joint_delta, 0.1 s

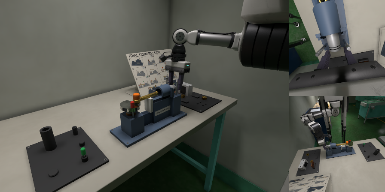R joints 82 85 -87 120 91 -93 124, 625 -138 136, -1 9 -100, 100 7 0, 44. Torso joints 687. Base. Camera 123 402 382, 75 -54 -38, -59 -81 -2

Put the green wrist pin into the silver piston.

R517482509480522504464500
